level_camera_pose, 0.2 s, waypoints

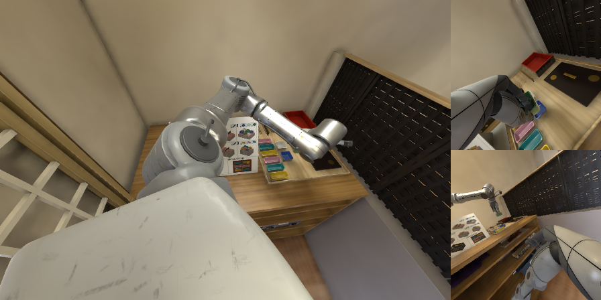R 150 639 -191, -37 52 77, 85 -14 50, 104, tips 9 -10 133, 25 112 135, 6 113 135, -11 113 131. L 352 521 466, 1 100 4, -9 4 -99, 0, tips 17 -42 135, 25 -57 134, 6 -56 133, -11 -43 71. Base. Head 64 48. Camera 695, 0 75 66, 100 0 0
R537660202463552577585486550104t500500500i500500500m500500500r500500500 L588630367501600504491504401000t500500500i500500500m500500500r500500500 B500500500 E500500

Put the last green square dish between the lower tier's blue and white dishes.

L584624377501600501478501402000t502487496i499506497m500507496
